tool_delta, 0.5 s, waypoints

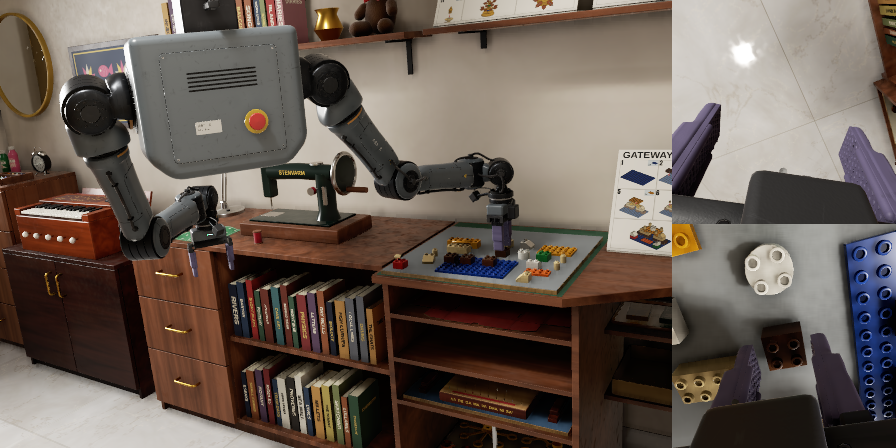R 422 559 1800, 0 100 -1, -59 0 -81, 41. L -408 558 1809, 0 100 0, 93 0 36, 94. Base. Camera 1367, -2 25 97, 100 9 0

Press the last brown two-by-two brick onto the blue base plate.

R499500515500500500460 L500500500 B500500500
